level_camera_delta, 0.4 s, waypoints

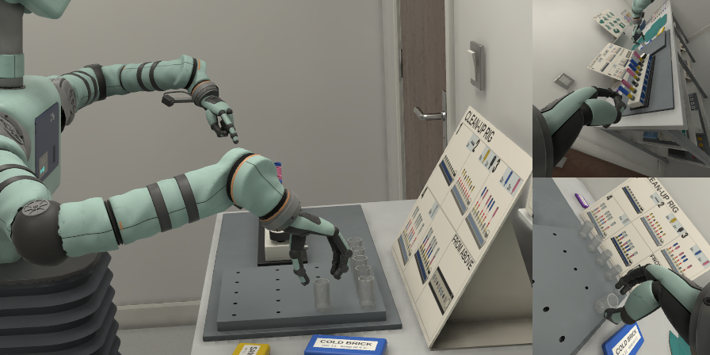R 48 492 1259, 7 100 2, 95 -7 30, 36, tips 13 14 104, 20 64 105, 5 63 105. L -120 431 1946, 17 97 -20, -62 26 74, 0, tips 28 -65 80, 24 -92 102, 5 -34 53. Base. Camera 576, -2 26 97, 100 7 0

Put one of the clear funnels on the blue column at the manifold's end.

R500518500500500501488t500506500i500494500m500492500 L500500500500500500500t500499500i500500500m500499500
